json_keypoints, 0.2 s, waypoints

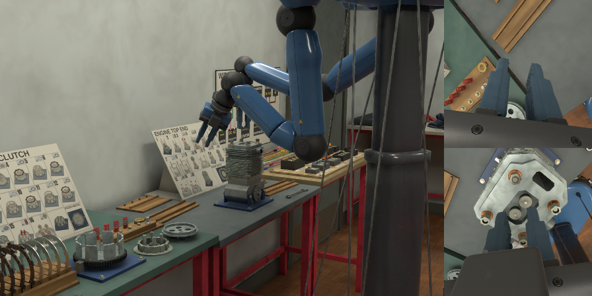R 569 145 1079, 0 0 -100, -13 -99 0, 21. L 364 390 1066, 44 27 -85, -28 -86 -42, 22. Base. Camera -1344 1064 1349, 90 -39 -17, -40 -92 0
{"right": {"points": [568.5, 144.1, 1199.3, 571.5, 164.9, 1079.4, 566.1, 124.3, 1079.2]}, "left": {"points": [310.6, 356.9, 1168.4, 357.9, 371.4, 1057.1, 369.6, 407.9, 1074.8]}, "base": [0.0, 0.0, 0.000]}

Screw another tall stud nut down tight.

{"right": {"points": [557.7, 147.6, 1201.1, 551.1, 166.9, 1081.1, 564.0, 128.1, 1081.1]}, "left": {"points": [310.5, 356.8, 1168.4, 357.9, 371.4, 1057.1, 369.6, 407.9, 1074.9]}, "base": [0.1, 0.0, 0.000]}
